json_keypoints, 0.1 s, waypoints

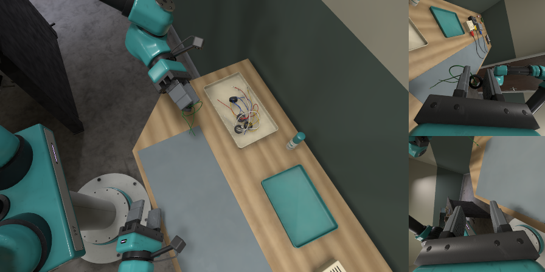R 406 -233 87, 41 85 -34, 36 -49 -79, 50. L 615 -66 218, 14 -95 -26, -57 -30 76, 28. Camera 528 -335 686, 16 34 -93, 89 -45 -1
{"right": {"points": [356.8, -334.4, 127.4, 393.4, -215.6, 114.5, 418.6, -250.0, 59.1]}, "left": {"points": [598.1, 48.3, 249.1, 601.6, -73.3, 235.8, 628.9, -59.2, 199.5]}}

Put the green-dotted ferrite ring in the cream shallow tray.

{"right": {"points": [353.7, -371.0, 148.7, 402.8, -258.2, 125.3, 419.2, -299.5, 69.4]}, "left": {"points": [643.3, 67.4, 266.6, 657.9, -47.7, 234.3, 670.7, -40.2, 219.9]}}
